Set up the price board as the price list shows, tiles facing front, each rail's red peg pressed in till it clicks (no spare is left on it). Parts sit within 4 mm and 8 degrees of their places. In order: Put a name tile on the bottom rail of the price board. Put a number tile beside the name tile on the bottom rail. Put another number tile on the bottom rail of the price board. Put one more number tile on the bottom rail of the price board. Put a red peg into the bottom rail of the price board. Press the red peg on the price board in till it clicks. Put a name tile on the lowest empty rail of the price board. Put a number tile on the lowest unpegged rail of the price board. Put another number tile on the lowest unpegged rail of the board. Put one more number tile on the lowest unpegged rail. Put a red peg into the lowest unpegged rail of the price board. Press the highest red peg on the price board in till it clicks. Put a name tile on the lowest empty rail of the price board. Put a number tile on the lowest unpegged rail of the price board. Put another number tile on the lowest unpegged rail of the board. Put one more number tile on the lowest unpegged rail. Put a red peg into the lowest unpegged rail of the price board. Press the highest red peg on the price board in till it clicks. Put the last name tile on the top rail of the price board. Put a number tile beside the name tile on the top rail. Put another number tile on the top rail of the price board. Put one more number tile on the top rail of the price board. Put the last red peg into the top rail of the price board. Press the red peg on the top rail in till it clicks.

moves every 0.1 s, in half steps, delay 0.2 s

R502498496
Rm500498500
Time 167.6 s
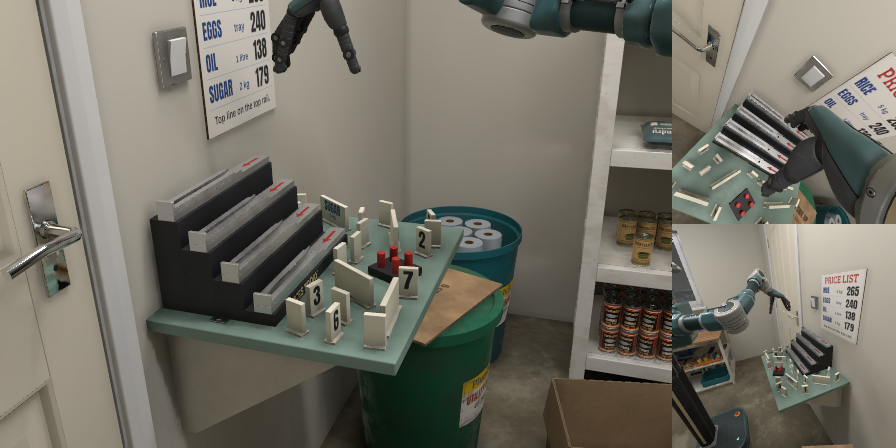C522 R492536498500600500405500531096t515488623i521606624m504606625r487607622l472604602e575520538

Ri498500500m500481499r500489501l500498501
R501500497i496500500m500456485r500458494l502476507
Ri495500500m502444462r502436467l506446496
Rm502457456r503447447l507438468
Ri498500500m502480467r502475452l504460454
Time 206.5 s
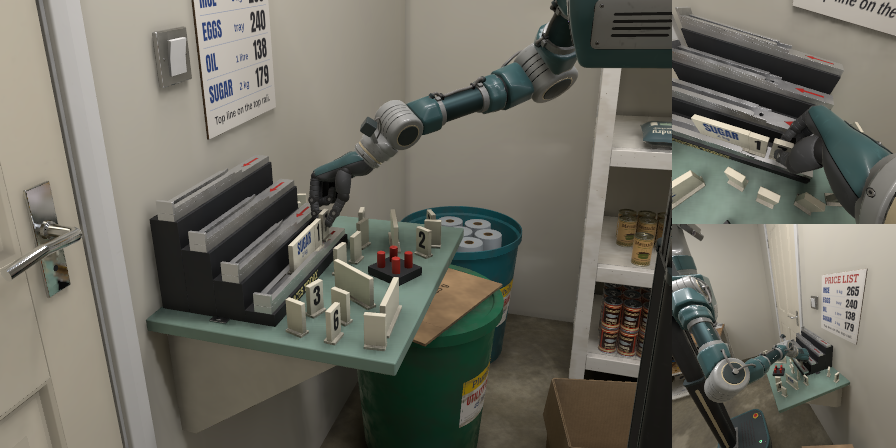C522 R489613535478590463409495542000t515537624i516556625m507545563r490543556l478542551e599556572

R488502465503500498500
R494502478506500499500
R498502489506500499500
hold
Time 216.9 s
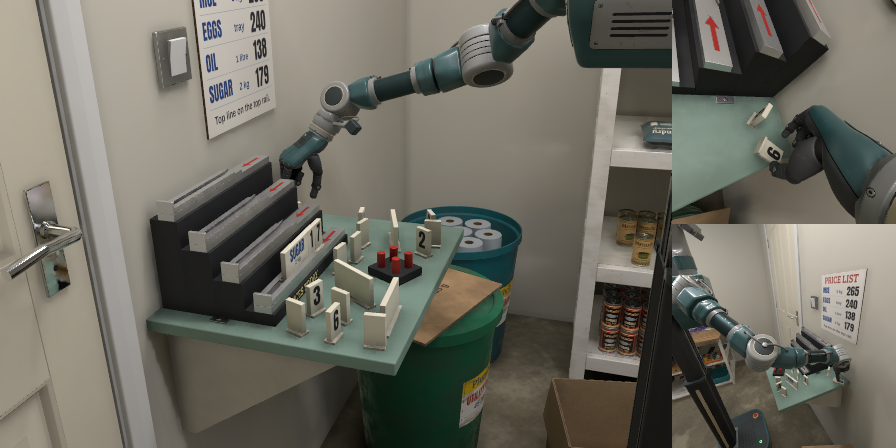C522 R476621594495600507409499458027t515518624i515576626m507543574r490540566l478539559e571547574

R501532497499500503500
R502530496
R502524496
R503514498
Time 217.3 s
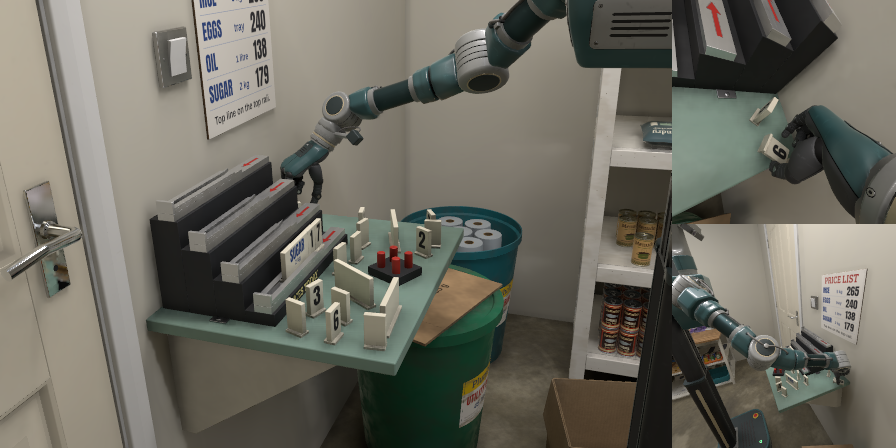C522 R476627594493600506409496458027t515518624i515576626m507543574r490540566l478539559e568549570

R501508497
hold
hold
hold
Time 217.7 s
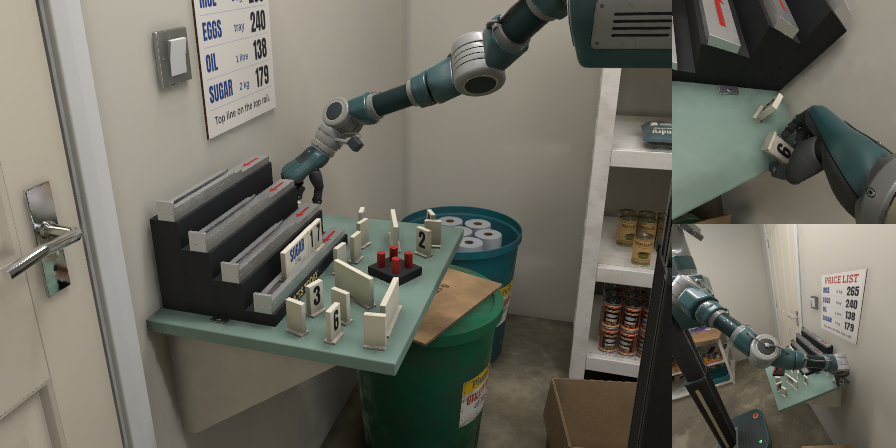C522 R476629594493600506409496458028t515517624i515576626m507543574r490540566l478539559e566549569

Rt499505500i500494499
Rt499505500
Ri500494500
Rt499505500i500496500
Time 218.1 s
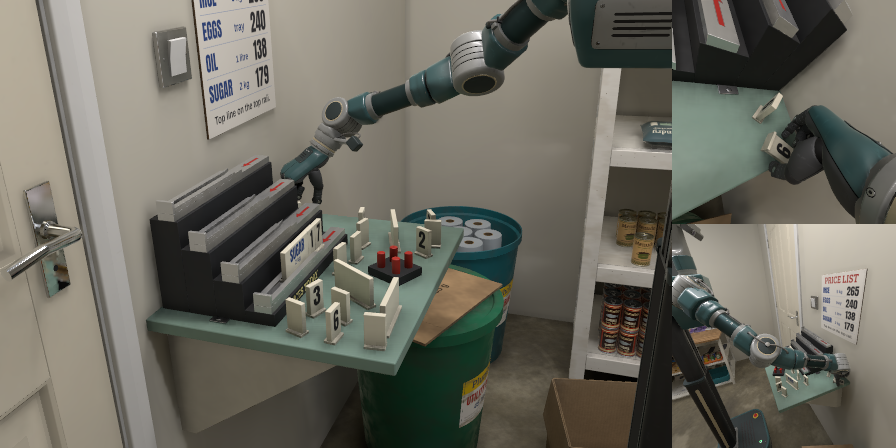C522 R476629594494600506409497459025t516517624i515572625m507543574r490540566l478539559e566549569

Ri500496500
Rt499505500i500495500
Rt499506500i500495500
Ri500496500
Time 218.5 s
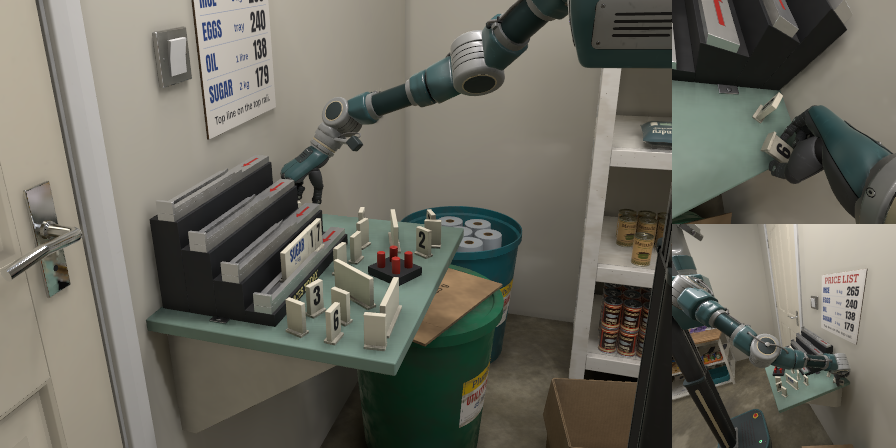C522 R476629594494600506409497459022t516518625i515567625m507543574r490540566l478539559e566549569

Rt499507500i500495500
Ri500495500
Rt499503500i500499500
Rt500508499i501496499m500500499
Rt500512498i502492497m500500497r500500497l501500497
hold
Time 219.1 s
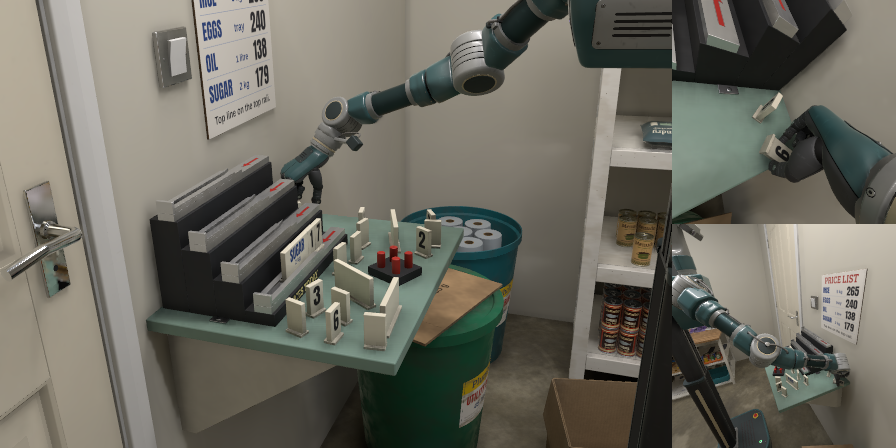C522 R476628594494600506409497459020t516518625i515563626m507543574r490540566l478539559e566549569

Rt500514498i501492498m500500497r500500497
Rm500500497r500500497l501501498
Rm500500497r500500497l501501498
Rm500500497l501501498
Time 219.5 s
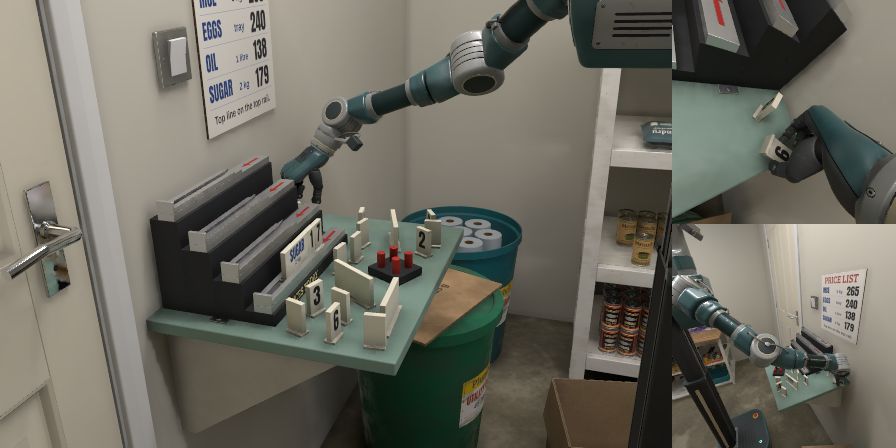C522 R476629594494600506409497459019t516518625i516561625m507544571r490540563l479539556e566549569

Rm500500497r500500497l500500498
R502504496t500516497i501491497m500500497l500500498
R502496496500500500500i501490497m500500497r500501497l500500498
R501490497t500517497m500500497l500501498
R501484497i502489496
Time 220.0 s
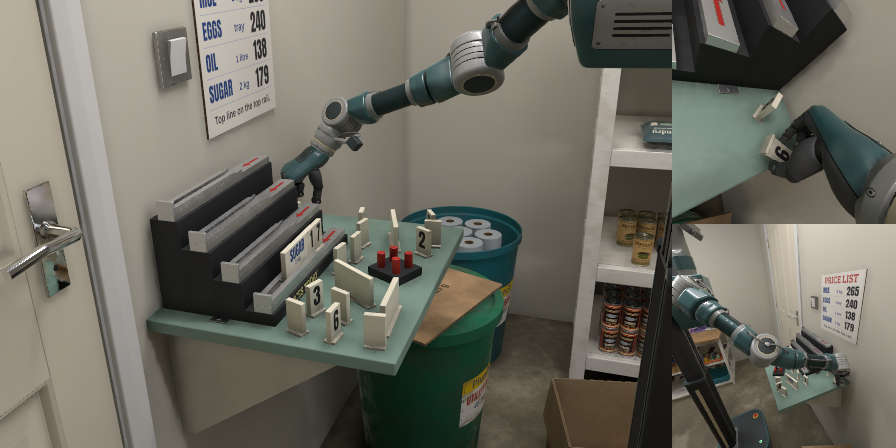C522 R476629594494600506409497458018t516519625i516561625m507544566r491540559l479540553e566549569

R505476497t501515497i502488496m500501498r499501499
R507466496
R517466490500514500500r499501499l500501499
R535474476500534500500
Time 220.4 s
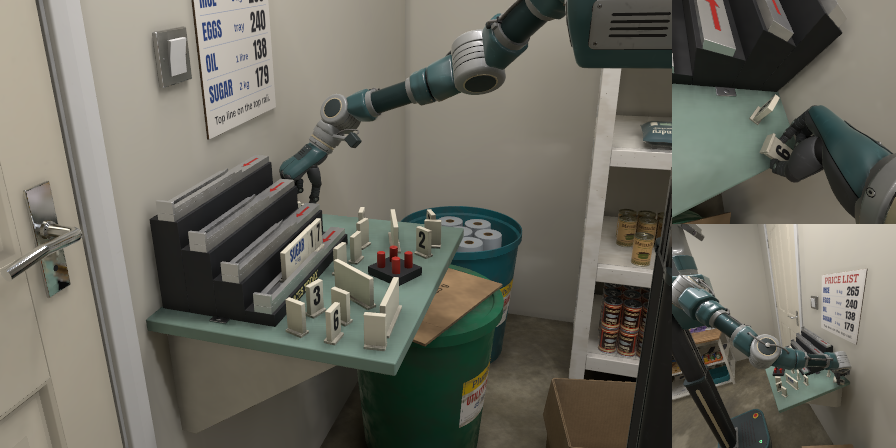C522 R476626594494600506409497458018t515521625i515563626m507544563r490541557l479541552e569548572

R552486462500550500500e598508527
R554492453498556501500r500502499e594524504
R551494453498558501500e579544476
R546498449500560500500e568558454
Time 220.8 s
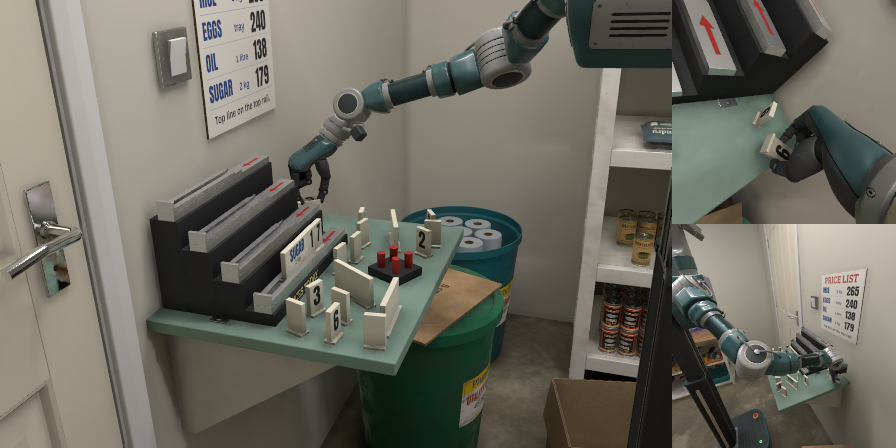C522 R483621590496600508402498482018t515521625i515563626m507545563r490542556l478542551e588550576

R542500442500566500500e553566437
R530506449501556502500
R515518467503534501500
R502520485502514499500
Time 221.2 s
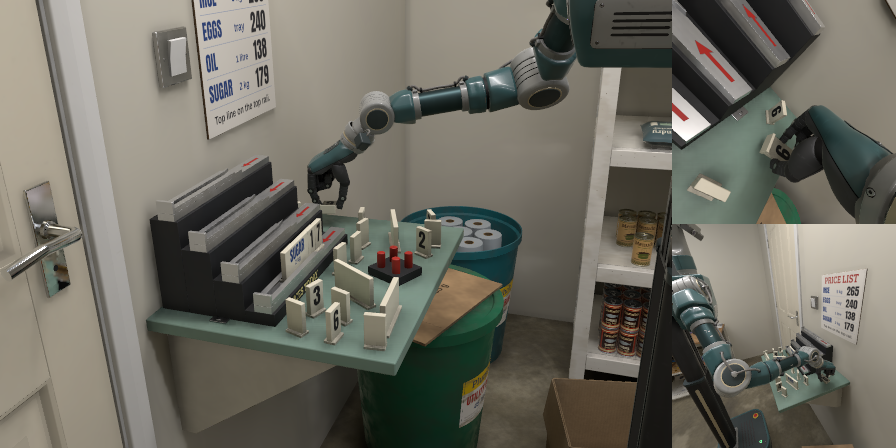C522 R493621579499600508403497525018t515521625i515563626m507545563r490543556l478542551e599562566

R499514494
hold
hold
hold
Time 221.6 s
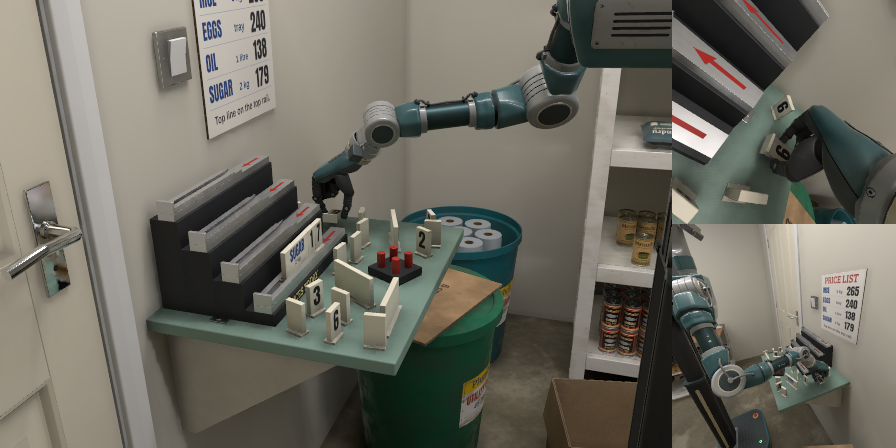C522 R493624577500600508406497535018t515521625i515563626m507545563r490543556l478542551e599565562

R500508496497502499500
R498518497496504500500
R498518497
R499512498
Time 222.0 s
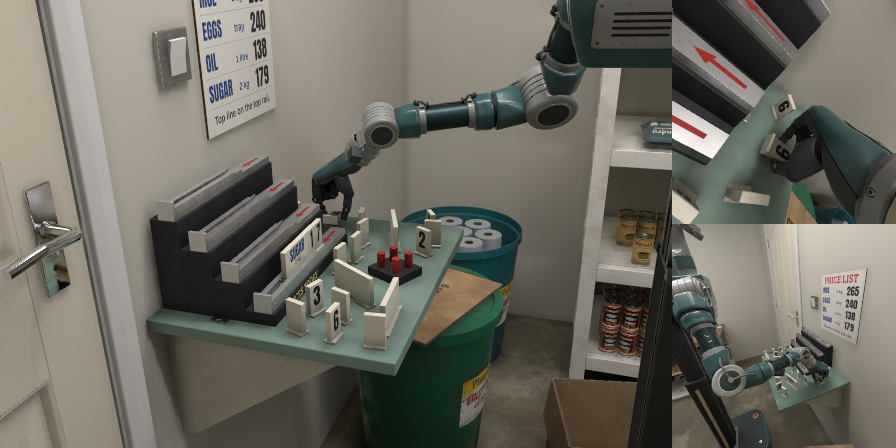C522 R493626576500600507407498536018t515521625i515563626m507545563r490543556l478542551e598565561

R501506497500500500500t502514497
hold
hold
hold
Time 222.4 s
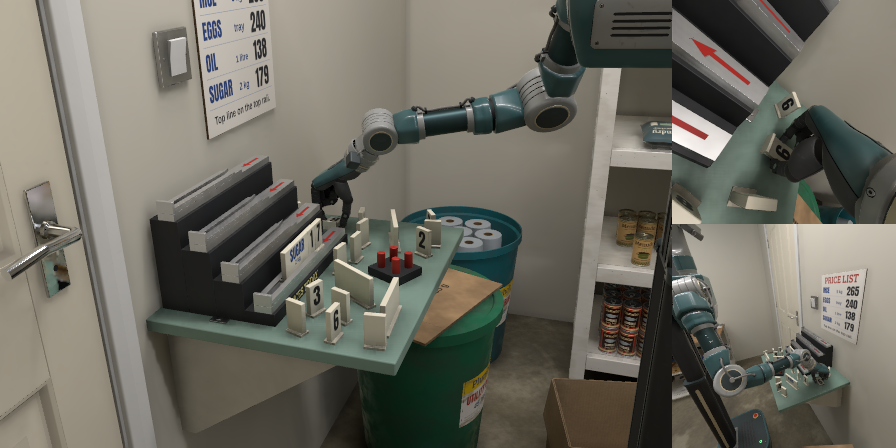C522 R493628576500600506407498536018t516521625i515563626m507545563r490543556l478542551e598566561

Rt501507499i501494498
R502500499t499500500i500499500
Rt500499500i500501500
R501500497t500498500i500501500
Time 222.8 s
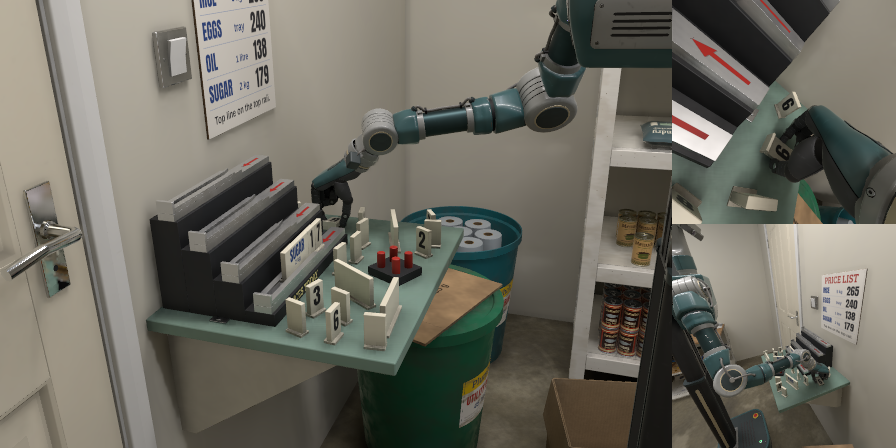C522 R493628576500600506407498536019t516521625i515564626m507545563r490543556l478542551e598566561

Rt500498500i500502500
R501498497t500497500i500503500
R502496499t500493500i500512500m500498503r500498504l500499503
R502492499t499495500m500498507
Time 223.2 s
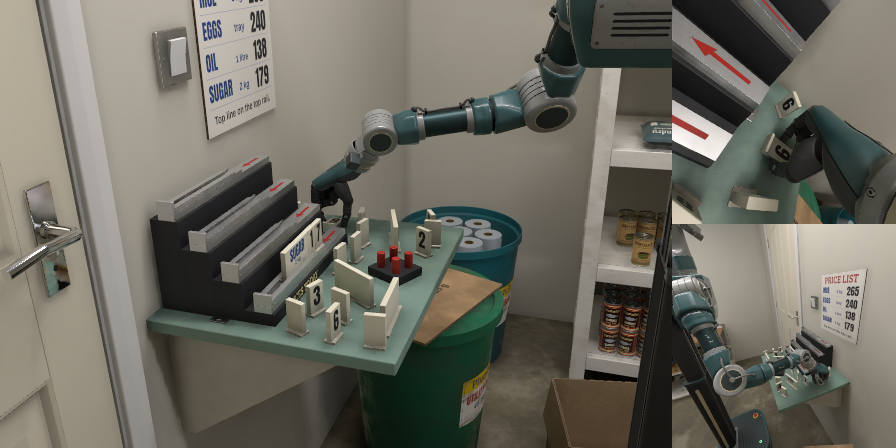C522 R493628576500600506407498536022t516518625i515566626m507545563r490543556l478542551e598566561

R501478497t499498500m500498508r500498507l501498506
R501466497t499502500m499500506r500500504l500499504
R501458497m499501505r500500504l500500503
R501458497t500502500r500500502l500500502
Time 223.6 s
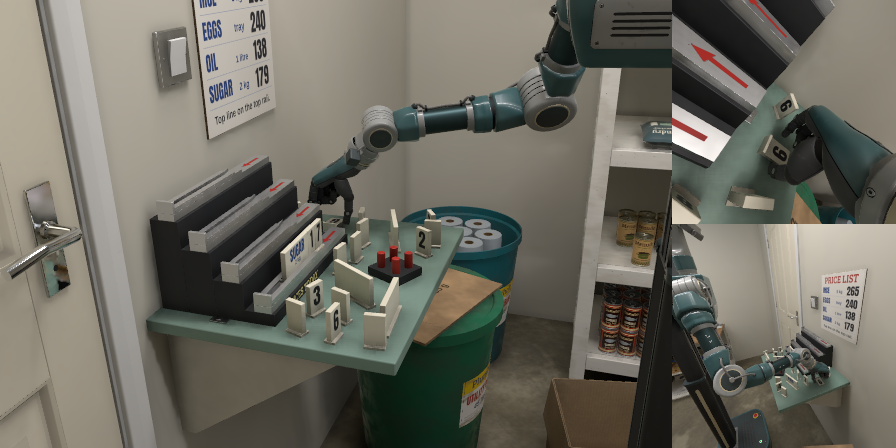C522 R493624576500600506407498537031t515514625i515577626m507542571r490541562l479540556e598565562

R501472497r500500502
R502488499r500500502
Rl500500501
Rr500499501
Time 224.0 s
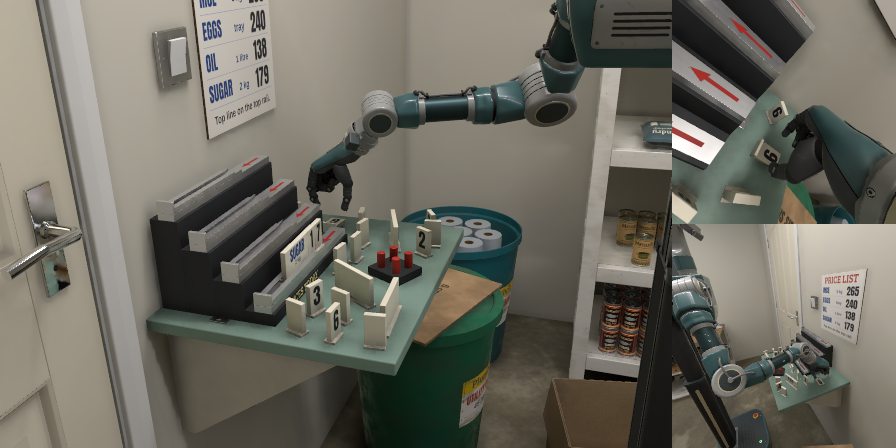C522 R493619576500600506407498536030t515516625i515577626m506543574r490541565l478540558e599564563

R501498497497500499500t500501500i500499500r500499501l501499501
R504500500483500506500t500506499i500494499r500499500
R507502503466500514500t500502500i500499500r500500501
R509506506447502521500e524484520
R509506506433502524500e516504495
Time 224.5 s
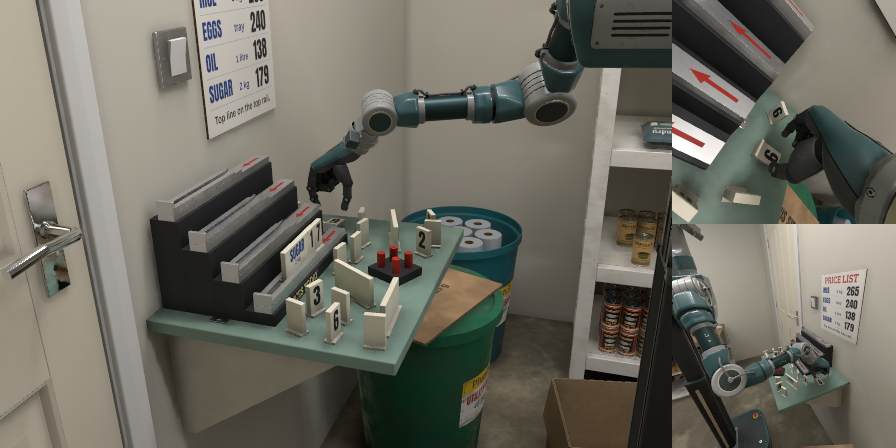C522 R493619576497600498407498537025t515518624i515574625m506543574r490540566l479539559e600562565

R510506508428502528500e502526468
R508506505428502528500e485530460
R507506503438500526500
R504502502452500522500
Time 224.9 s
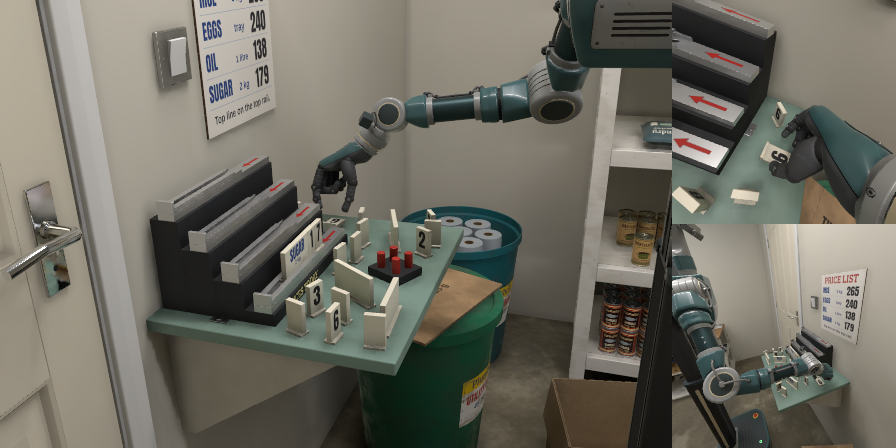C522 R494620577481587455408500538027t515518625i515576626m506543574r490540566l479539559e602565561

R503502498472500512500
hold
R500498496498500501500
hold
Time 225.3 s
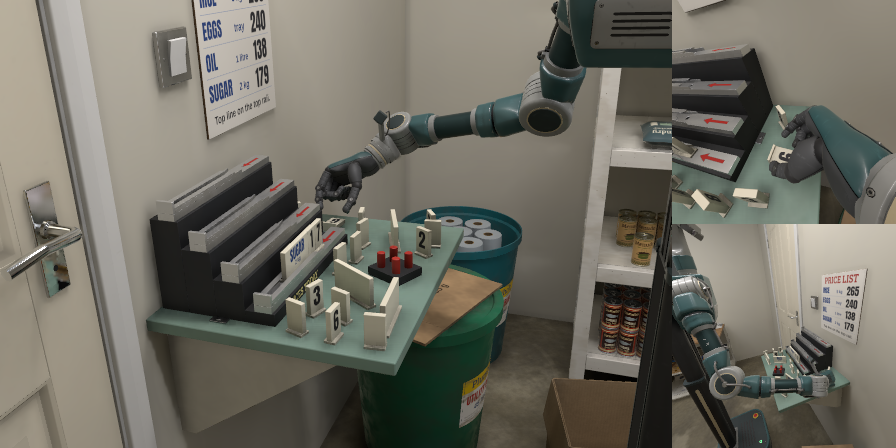C522 R494621576472568432408500538027t515518625i515576626m506543574r490540566l479539559e597567558

hold
hold
R503506498
R502516496
R501528497
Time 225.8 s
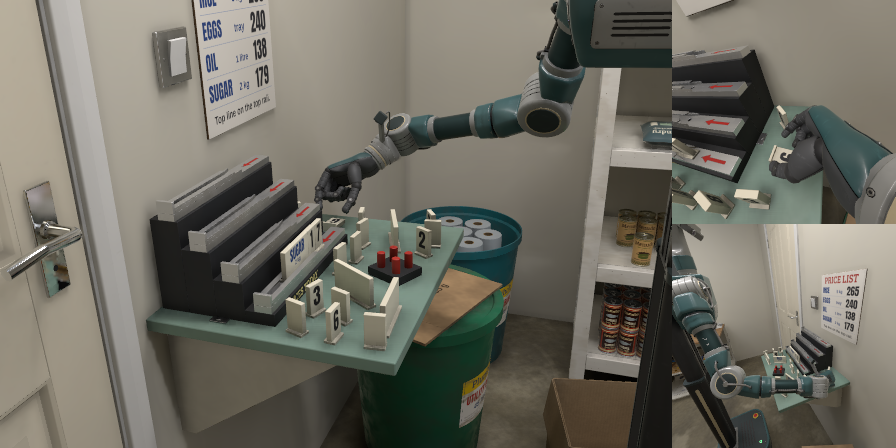C522 R494621576472567432408500538027t515518625i515576626m506543574r490540566l479539559e597568558

R501534497
R501530497
R501524497
R502516499
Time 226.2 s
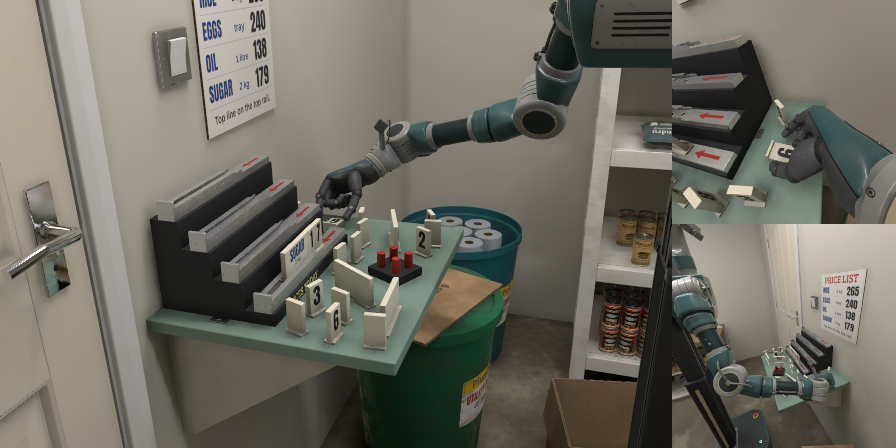C522 R494627576472567432408500538027t515518625i515576626m506543574r490540566l479539559e593568556

R502510499
R502506496
hold
Rt498501499l500500501
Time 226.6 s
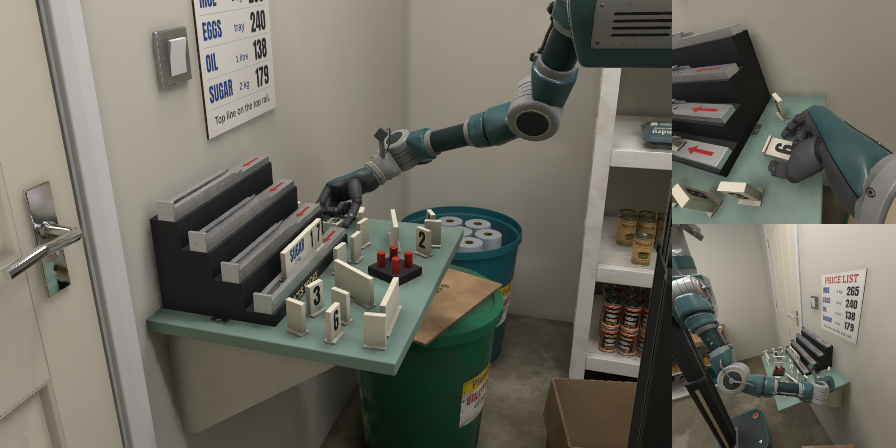C522 R494629577471567432408499538027t516517625i516575626m506543574r490540566l479539559e592569556

Ri499500499
Rt498503500i499497500
R502504496502500499500t498505500i499495500
Ri499496500
Rt498505500i499494500
Rt498505500i499494500
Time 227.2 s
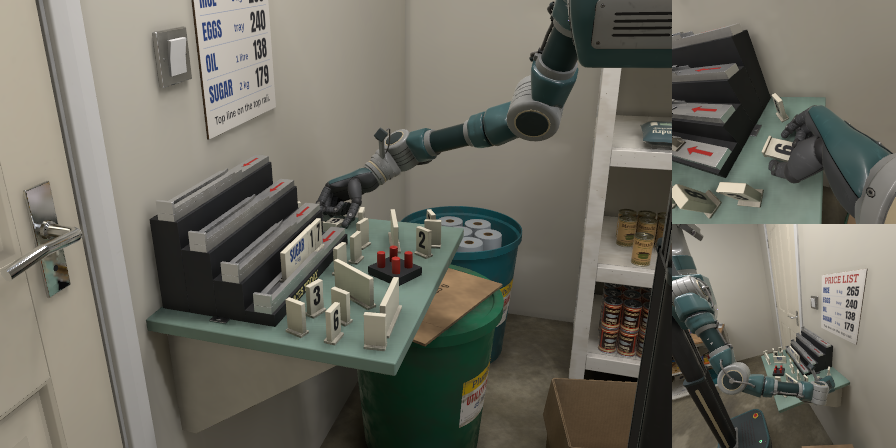C522 R494629577471568432408499538024t516520625i516574626m506543574r490540567l479539560e592569556

hold
Rt499505499i500492499
Rt499505500i500492499
Rt499505500i500492499
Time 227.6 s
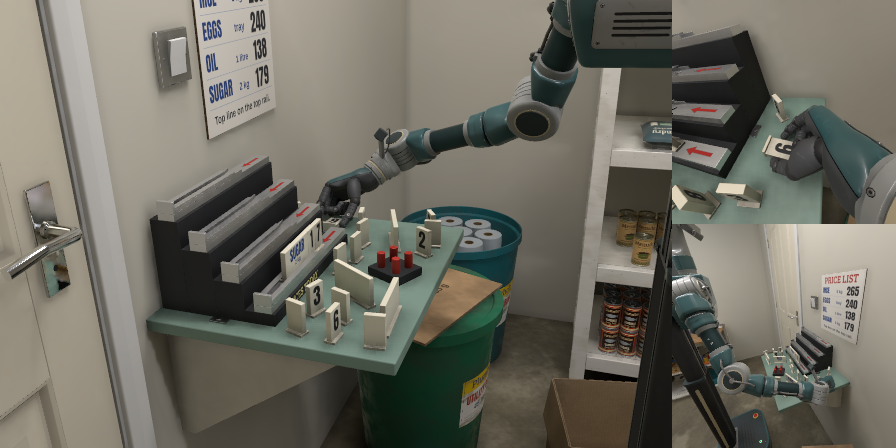C522 R494629577471568432408499538018t516524625i515571626m506543574r490540567l479539560e592569556

Rt499502500i500495499r500500499l500500499
Rt499506498i500492498m500500498r500500498l500500498
R504506495t499508497i501490497m500500497r500500497l501500497
Rr500500497
Rt499509498i500489498m500500497r500500497l501501497
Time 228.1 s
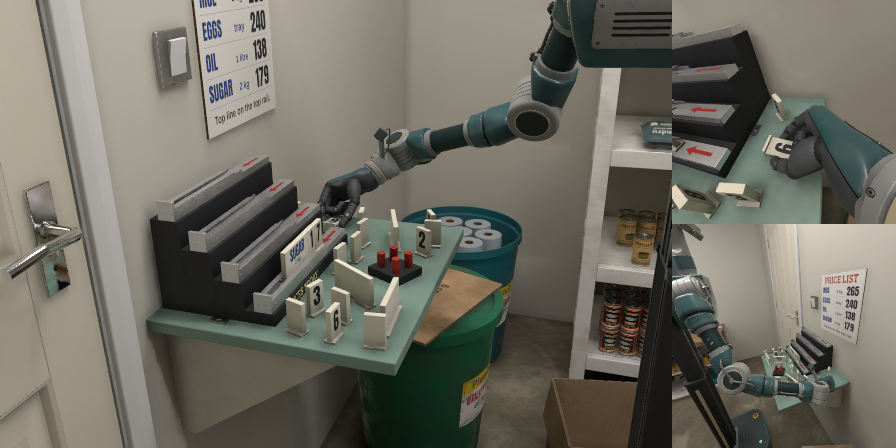C522 R494629577471568432408499538016t516525625i516568626m506544573r490540565l479539559e592569556

Ri500490498m500500497r500500497
hold
Rm500500497r500500497l500500498
Rt500511498i501489497m500500497l500500498
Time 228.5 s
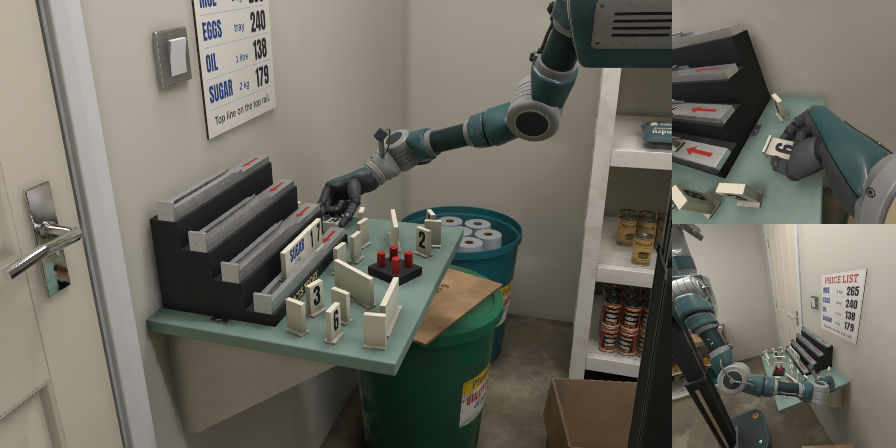C522 R494629577471568432408499538015t516525624i515568626m506544569r490540562l479540555e592569556

R502500496t500512498i501488497r500500497l500500498
R502494499500500500500i501487497m500500497r500501497l500501498
R502488499t500512497
R501482497t500511497i501489497m500501498l500501498
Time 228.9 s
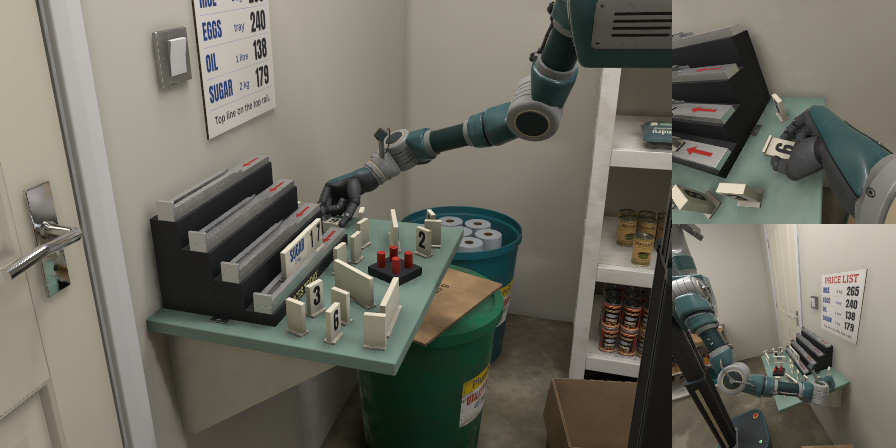C522 R494629577471568432408499538015t516525625i515567626m506544566r490540558l479540553e592569556

R501468495504498500500t500507498i501493498r499501499l500501499
R502460496508494498500t500506499i501494499m500501500r499501500l500500501
R500462496524476493500m500500502r500501501
R496474493542458488500t500508499i501493499
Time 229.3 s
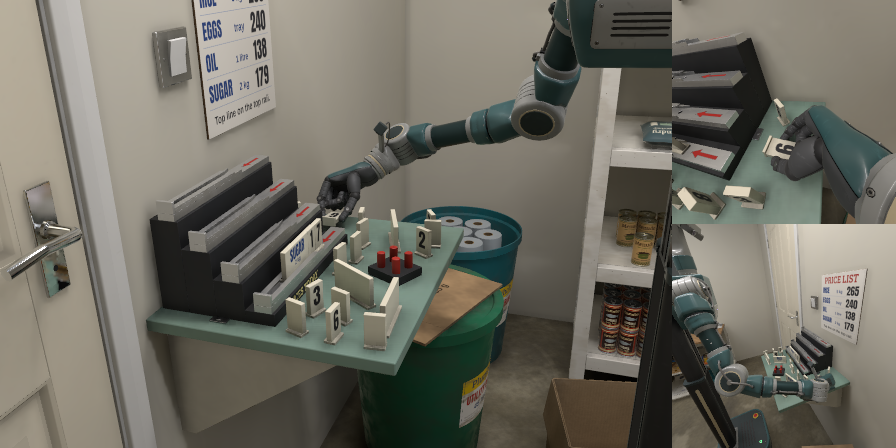C522 R494624577472570434407498537016t515525624i515568625m506545564r490542557l478541551e595568558

R493480492552448489500t501509498i502491498
R495486489554446493500t500507498i501492498m501500500
R499488487556446499500t501506499i501493499
R502490487556446503500m500500501r500500501
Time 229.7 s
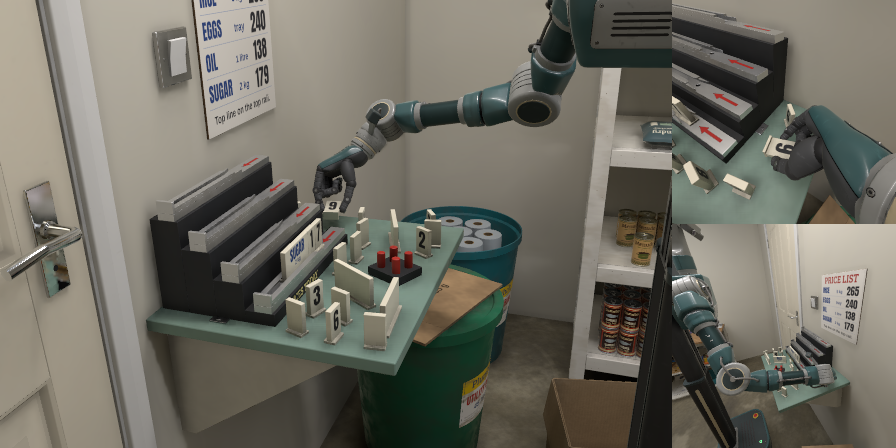C522 R494621576496589455400498504016t515525624i515568626m506544565r490542558l478541553e592562565

R502490487555448509500l501500501
R503492486553448514500
R506494487552448520500
R507494489550446524500
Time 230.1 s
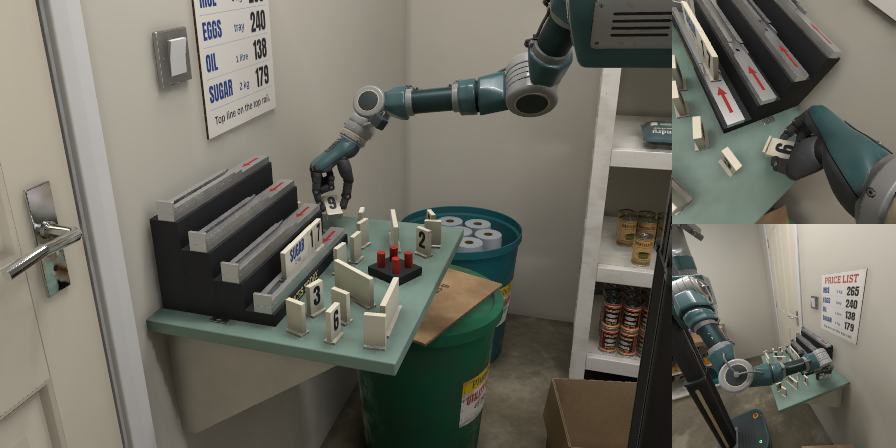C522 R494619575501600493406499466016t516525625i515568626m506544566r490542559l479541553e593559568

R507494489548446529500i501493498
R508496490544448534500
R511498491542448538500t500508498i501492498
R510498494537448541500t500510498i501491498m500500499r499500499l500500499
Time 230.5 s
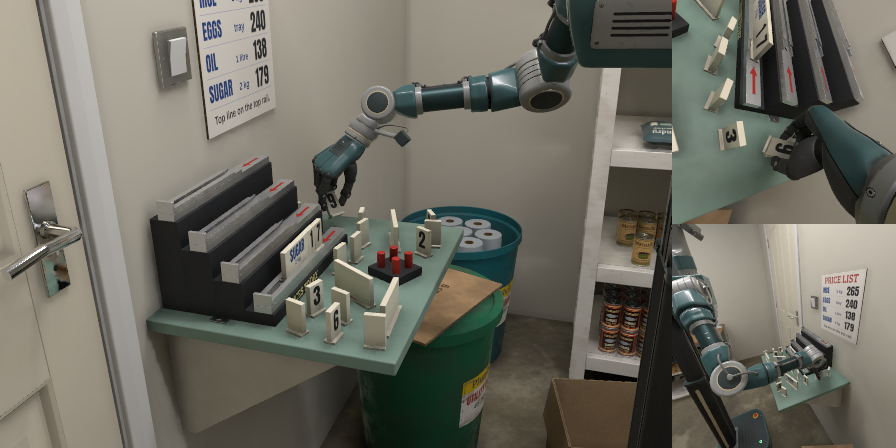C522 R494618575478594524425499433016t516525625i515568626m506544566r490542559l479541554e601558570

R511500495532450541500t500511498i501490498m500500498r499501498l500500498
R508500498526452543500t501512497i501488497
R506510499520462537500t501509498i501490498m500501498r500501498l500501498
R503522498514474527500t501506499i501493499r500500499l500501500
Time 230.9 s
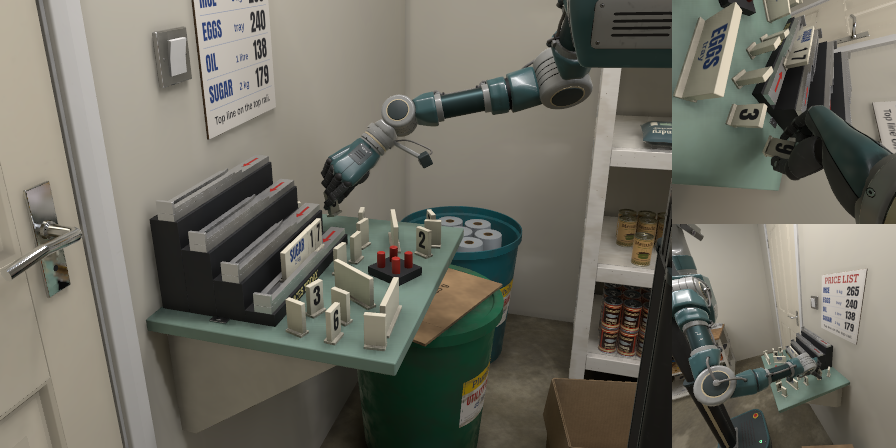C522 R495617574443576530453499412015t515526625i515568626m506544565r490543558l479541552e609558569

R502520496508484514500m500500501r500499501l500500501
Rt500506499m500499502
R502500499501498502500m500499503r500499502l501499502
hold
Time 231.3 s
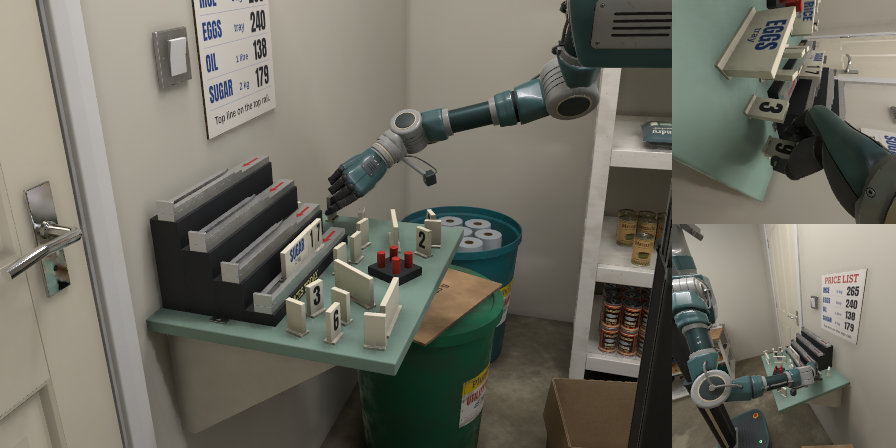C522 R495621574430566526465500406016t516525625i515568626m506544565r490542558l478541552e609562565

hold
hold
R501504497503500501500
R500510500503498501500
R503518501503498501500
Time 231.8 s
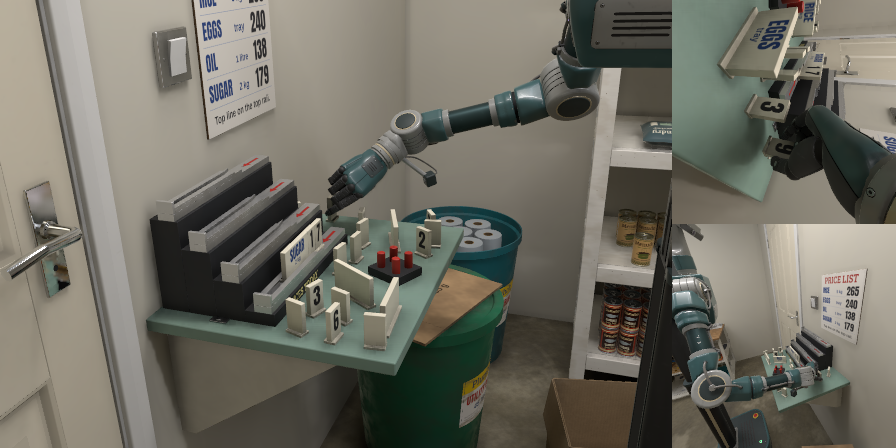C522 R495621574430566526465500406016t516525625i515568626m506544566r490542559l479541554e609562565

R501518502503498501500
R502516499
R501508497
hold
